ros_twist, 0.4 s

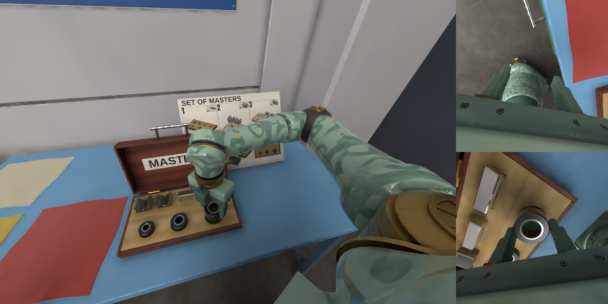R 410 -171 864, -1 1 -100, -94 -34 0, 56. L 405 290 908, 1 -1 -100, 51 -86 1, 70. Base. Head -38 38. Camera 190 -53 1260, 62 -48 -62, -62 -79 0

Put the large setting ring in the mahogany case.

right_twist: {linear: {x: -0.002, y: 0.001, z: -0.018}, angular: {x: 0.00, y: 0.00, z: 0.00}}
right_gripper: {position: 0.045}
left_twist: {linear: {x: 0.000, y: 0.000, z: 0.000}, angular: {x: 0.00, y: 0.00, z: 0.00}}
left_gripper: {position: 0.070}
cmd_vel: {linear: {x: 0.000, y: 0.000}, angular: {z: 0.000}}
head: {pan: 0.00, tilt: 0.00}
